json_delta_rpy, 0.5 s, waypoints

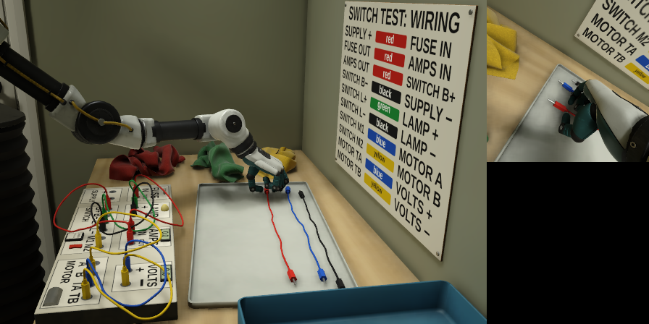R 621 -464 8, 5 6 -100, 74 -67 0, 10, tips 18 29 106, 17 65 108, 7 44 74, -10 40 66, -22 39 59. Base. Camera -280 -1316 503, 66 69 -31, 72 -69 0

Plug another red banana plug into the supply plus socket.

{"arm": {"position": {"x": 0.3, "y": 0.1, "z": -7.6}, "rotation": {"roll": 0.0, "pitch": -0.1, "yaw": 0.0}, "thumb": {"thumb_x": -0.8, "thumb_y": -0.4, "thumb_z": -0.3}, "index": {"index_x": -0.1, "index_y": -0.2, "index_z": 0.0}, "middle": {"middle_x": 0.0, "middle_y": 0.1, "middle_z": 0.2}, "ring": {"ring_x": 0.0, "ring_y": 0.0, "ring_z": 0.2}, "little": {"little_x": 0.5, "little_y": 0.0, "little_z": -0.4}}, "base": {"forward": 0.2, "left": 0.1, "turn_left": 0.0}}
